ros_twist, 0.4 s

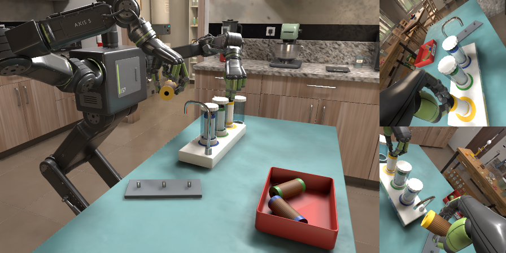R 422 -270 253, -1 0 -100, 92 38 -1, 31, tips 15 22 124, 23 68 125, 6 68 125, -10 43 56, -22 41 51. L 505 66 160, 0 -1 -100, -42 91 -1, 6, tips 15 -33 124, 24 -53 125, 6 -54 125, -10 -43 56, -22 -42 51. Base. Camera 781 -960 432, -37 86 -35, 92 40 1

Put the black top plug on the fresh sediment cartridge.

right_twist: {linear: {x: 0.002, y: 0.000, z: -0.001}, angular: {x: 0.00, y: 0.00, z: 0.00}}
right_gripper: {position: 0.016}
right_thumb: {thumb_x: 0.000, thumb_y: 0.000, thumb_z: 0.000}
right_index: {index_x: 0.000, index_y: 0.000, index_z: 0.000}
right_middle: {middle_x: 0.000, middle_y: 0.000, middle_z: 0.000}
right_ring: {ring_x: 0.000, ring_y: 0.000, ring_z: 0.000}
right_little: {little_x: 0.000, little_y: 0.000, little_z: 0.000}
left_twist: {linear: {x: 0.004, y: 0.000, z: 0.014}, angular: {x: -0.02, y: -0.02, z: 0.01}}
left_gripper: {position: 0.000}
left_thumb: {thumb_x: 0.000, thumb_y: 0.000, thumb_z: 0.000}
left_index: {index_x: 0.000, index_y: 0.000, index_z: 0.000}
left_middle: {middle_x: 0.000, middle_y: 0.000, middle_z: 0.000}
left_ring: {ring_x: 0.000, ring_y: 0.000, ring_z: 0.000}
left_little: {little_x: 0.000, little_y: 0.000, little_z: 0.000}
cmd_vel: {linear: {x: 0.000, y: 0.000}, angular: {z: 0.000}}
